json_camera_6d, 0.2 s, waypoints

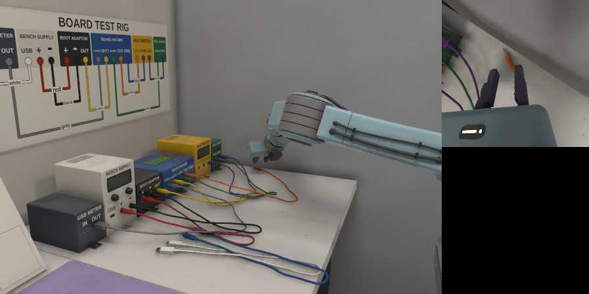R 147 39 1280, -22 53 82, 95 -7 30, 29. Base. Camera 393, 0 -97 -24
{"arm": {"position": [0.147, 0.039, 1.280], "rotation": [-0.219, -0.847, 0.484, 0.951, -0.075, 0.299], "gripper": 0.029}, "base": [0.000, 0.000, 0.000]}

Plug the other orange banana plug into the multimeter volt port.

{"arm": {"position": [0.145, 0.045, 1.287], "rotation": [-0.171, -0.849, 0.499, 0.973, -0.065, 0.224], "gripper": 0.029}, "base": [0.000, 0.000, 0.000]}
